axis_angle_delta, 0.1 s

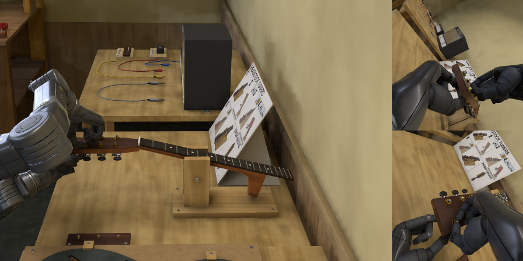R 457 10 194, -1 0 -100, 88 48 0, 1, tips 18 35 106, 18 57 108, 7 44 67, -10 41 60, -21 40 54. L 445 16 173, 94 -22 27, -24 -97 1, 5, tips 15 -32 124, 16 -59 126, 7 -45 63, -10 -43 56, -22 -42 51. Base. Camera 295 -1468 865, 28 88 -39, 96 -30 2

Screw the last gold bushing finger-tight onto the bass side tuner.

right position: -0.1 0.0 -0.1; rotation: -0.02 -0.01 -1.00 32.0; gripper: 0.0; thumb: 0.1 1.0 -0.6; index: 0.2 -1.1 -0.7; middle: 0.0 0.1 -0.1; ring: 0.0 0.0 0.0; little: 0.0 0.0 0.0
left position: 0.0 0.0 0.3; rotation: -0.23 -0.95 0.19 0.2; gripper: 0.0; thumb: 0.9 -1.9 -0.6; index: 0.3 1.8 -0.7; ring: 0.0 0.0 0.0; little: 0.0 0.0 0.0
base: 0.0 0.0 0.0
